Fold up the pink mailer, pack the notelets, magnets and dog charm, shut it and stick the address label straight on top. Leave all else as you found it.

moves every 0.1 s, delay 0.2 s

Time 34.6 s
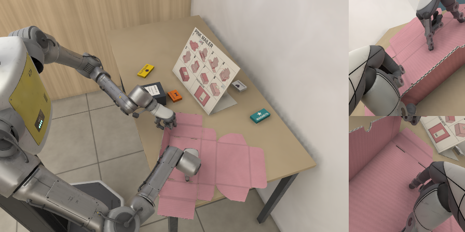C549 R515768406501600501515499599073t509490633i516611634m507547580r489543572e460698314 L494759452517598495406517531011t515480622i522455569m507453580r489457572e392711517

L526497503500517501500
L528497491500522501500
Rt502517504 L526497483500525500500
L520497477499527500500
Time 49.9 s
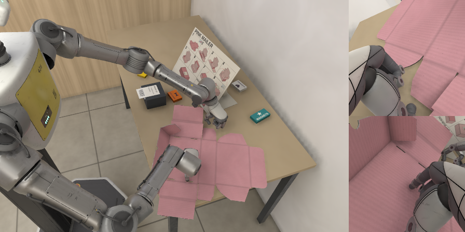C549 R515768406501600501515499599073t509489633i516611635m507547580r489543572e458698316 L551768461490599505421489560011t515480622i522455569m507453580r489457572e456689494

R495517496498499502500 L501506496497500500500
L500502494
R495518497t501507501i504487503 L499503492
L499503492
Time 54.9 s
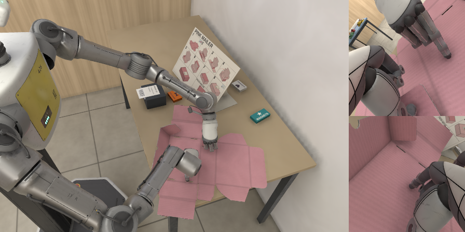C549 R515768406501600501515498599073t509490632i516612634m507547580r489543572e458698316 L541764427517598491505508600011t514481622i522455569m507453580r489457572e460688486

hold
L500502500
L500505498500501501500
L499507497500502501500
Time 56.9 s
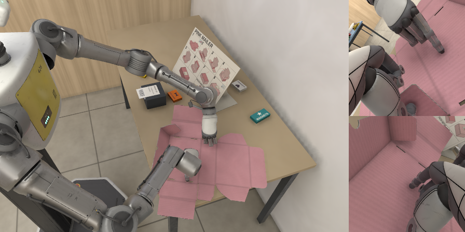C549 R515768406501600502515498599073t509490632i516612634m507547580r489543572e458698316 L542760432520598493510505599010t515480622i522455569m507453580r489457572e460687490

L501499500
hold
hold
R495515498t501505502 L500499501t500497501i500501503
R495503498t502510502i501489502 L501492505500500501500t500500501i500489540
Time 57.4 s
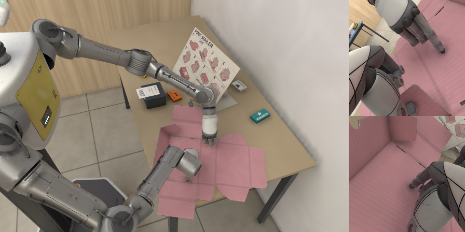C549 R515768406501600501515498599073t509490632i516612634m507547580r489543572e458698316 L542760432520598493510505599010t515480622i522455569m507453580r489457572e460687490

R495490497498500501500t502514502i500488501 L501484509500499502500t499504502i495462556
R495481492500505500500t502515501i499487500 L500475512500498503500t499505502i494459546e504485512
R494474487502511500500t502511499i499491499 L499469514501497503500i494469518
R492471481503516500500t502510495i500491495 L494469511501497504500
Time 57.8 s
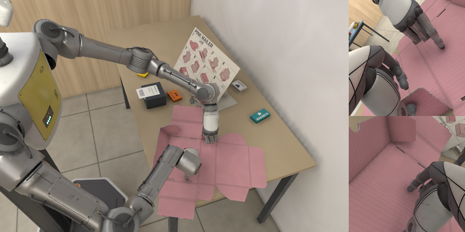C549 R515766405500600500516500599057t510500634i517600636m507547580r489543572e458698314 L543756435518598493509505599023t514482624i520434619m507453580r489457572e460685493

R491469478503519499500t502510492i500490492 L487476505501496506500
R489470476504522499500t503510490i500490490 L475487495502494507500
R486473476504524499500t501511495i500494499r500500499 L464497486503492508500
R478481475503527499500t501519497i502482496m500500497r500500497 L460503482502491508500
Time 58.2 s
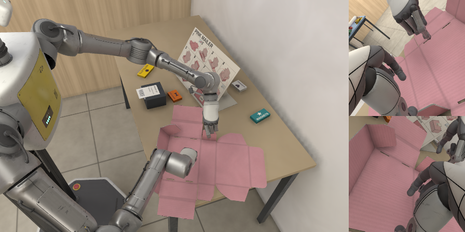C549 R512753397502600505540495591036t513514628i516587629m507547580r489543572e450699303 L539744439511599496502504600034t514484625i516415626m507453580r489457572e459679501

R470488473502530498500t500498500i500499497m500501500r500501500 L460508483502492507500
R466492474502531497500t499495498m500500501r500500501 L465519487501492504500
R463494477501531497500t499494499i500505498m500500502 L470529492500493502500e485518505
R459500486501528498500t500498499i500502500 L477533495499494501500e486518502
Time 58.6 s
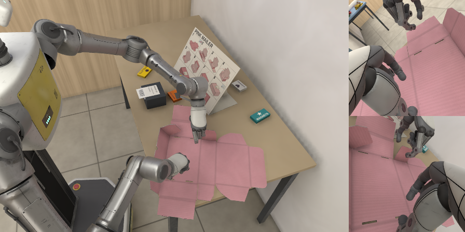C549 R502745386507599508574490567022t515524624i517577624m507547579r489544570e432709294 L522747432501600501490500599034t514484625i516415626m507453580r489457572e453682508

R455505494501524498500 L483532496500495500500
R458507499500519498500 L490530498
R466506500499515498500 L496526499
R481504500499508499500 L499522499
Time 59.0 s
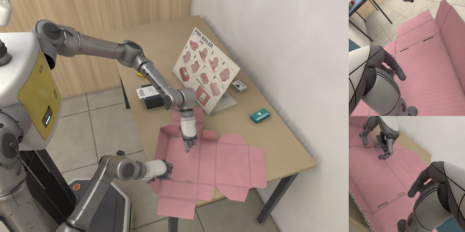C549 R484746380513599507593486533028t515520623i517581624m507547580r489543571e406723299 L513761429500600501481499598034t514484625i516415626m507453580r489457572e447690510

L500517500
R499501500 L500509500
R499500500500500500500
Li499498501
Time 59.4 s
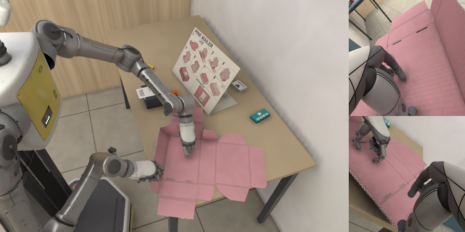C549 R478747380515599505596484524028t515519623i517581624m507547580r489543571e395728305 L513769429500600500481500598034t514484625i517416626m507453580r489457572e445694507

hold
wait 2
R500501500 Li499497501
Lt500501500
hold
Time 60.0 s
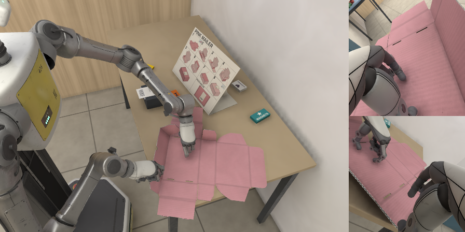C549 R478747380515599505596484524028t515519623i517581624m507547580r489543571e394728305 L513769429500600500481500598033t514484625i516416626m507453580r489457572e445694507

hold
L499504500t500501501i500496502
L499507500
L499509501
L498512501t500500501
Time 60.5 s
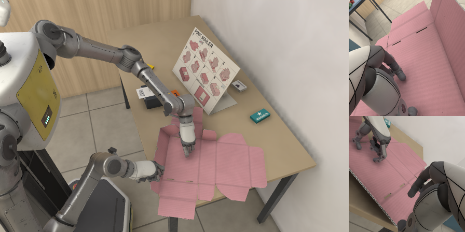C549 R478747380515599505596484524028t515519623i517581624m507547580r489543571e394728305 L513769429500600500481500598034t514484625i516416626m507453580r489457572e445694507

L498515501i499495502
L498516501
Li499494502
L498516502i499493502
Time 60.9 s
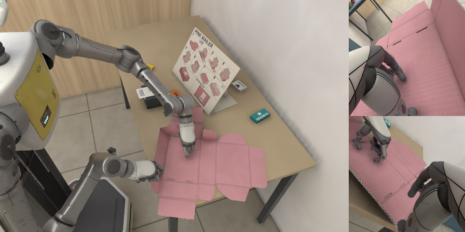C549 R477747380515599505596484524028t515519623i517581624m507547580r489543571e394728305 L513769429501600500481500598035t514485624i516416626m507453580r489457572e445695506

Lt500498502
Li499492503
L498515502500500501500t500498503
hold
L498516501
Ri505493503 Li499492503
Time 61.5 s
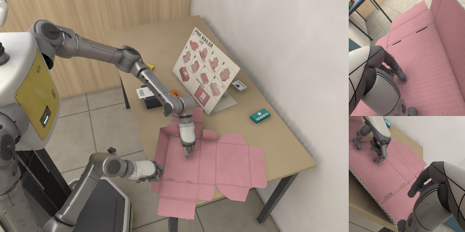C549 R477747380515599505596484524028t515519623i517581624m507547580r489543571e395728305 L513769429501600500481500598034t514485624i517416625m507453580r489457572e445695506

Ri505490501 L498517501t500498503
Ri505485495 Li498491504
Ri503485494
Ri502486493
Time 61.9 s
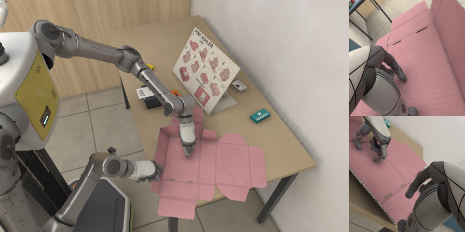C549 R477747380515599505596484524025t515520623i521576626m507547580r489543571e395728305 L513769429500600500481500598034t514484624i517415625m507453580r489457572e445695506

Ri500487492 Lt500497502i498490503
Ri499488491
Ri498489491
Ri498490490 Li498489503
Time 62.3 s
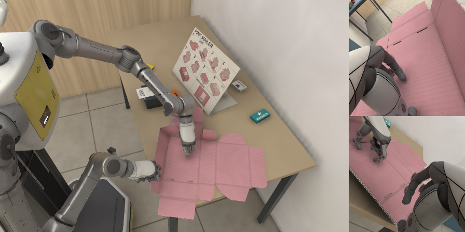C549 R477747380515599505596484524016t515519623i524557616m507547580r489543571e395728305 L513769429500600499481501598034t514484625i516416626m507453580r489457572e445695506

Ri497491489 Lt500497501
Ri499491489
Ri499493489 Li498489503
Ri500493488
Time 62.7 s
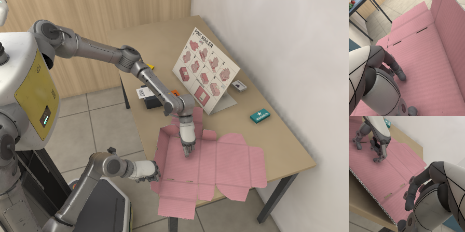C549 R477747380515599505596484524009t515519623i521543603m507547580r489543571e395728305 L513769429500600499481501598034t514484625i516415626m507453580r489457572e445695506

Ri500496490 Li498488503
R502501499i500499492
R503501499i500501495
R503501499i500502495
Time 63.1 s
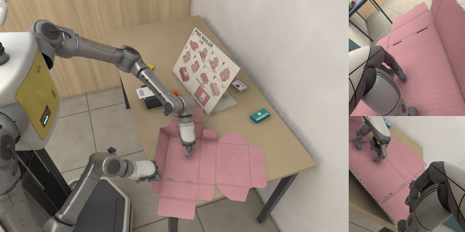C549 R477747380515599505596484524004t515520623i520534588m507547580r489543571e395728305 L513769429501600499481501598034t514484624i516415626m507453580r489457572e445695506

Ri500502495 Li498488503
Ri501502496
Ri501502496 Li497487503
R501502500i501502496
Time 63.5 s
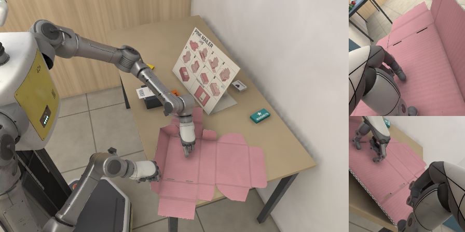C549 R478747380515599505596484524005t515520623i520536581m507547580r489543571e395728305 L513769429501600499481501598034t514484624i516415626m507453580r489457572e445695506

R501511501500503499500i500503496
R501520501500506499500i500503496
R505527501499507499500i500503496 Li497486503
R512527501499505499500i500503497
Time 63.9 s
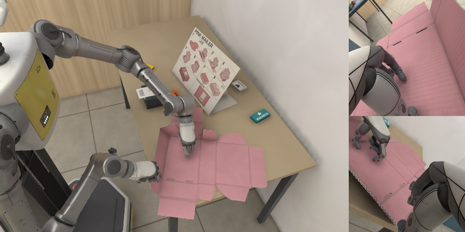C549 R478749380516599505596483522007t515520623i522539575m507547580r489543571e394728306 L513769429501600499481501598034t514484624i516415626m507453580r489457572e445695506

R522518500i501503497e511500503
R530507498500497500500i501503497e524496495
R534500497500490500500e533490485 Lt500498502i498486503
R534497499501484500500e538484477
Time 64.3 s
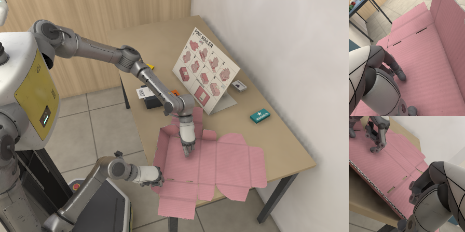C549 R482759381517598502597483515009t515520623i522543571m507547580r489543571e393730310 L513769429501600499481502598034t514484624i516415626m507453580r489457572e445695506

R532496504501478500500e543478472
R529498510500474500500e547473473
R524498517500472500500
R519497523501472501500 Lt500499501i497485502
